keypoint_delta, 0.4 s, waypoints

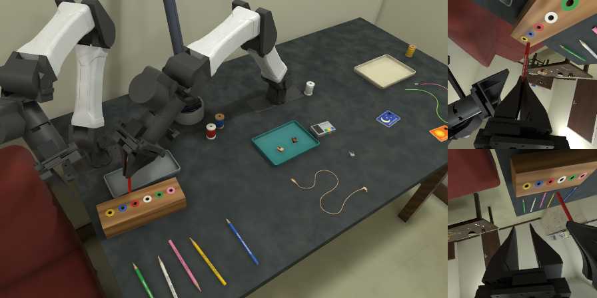R -283 599 422, 52 70 -50, 77 -13 62, 28. L -186 585 459, -60 59 -54, 74 14 -66, 6. Camera 1507, 2 74 67, 100 -3 0

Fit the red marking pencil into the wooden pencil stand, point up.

R453519535513464473515461470 L475524510512501492520508484
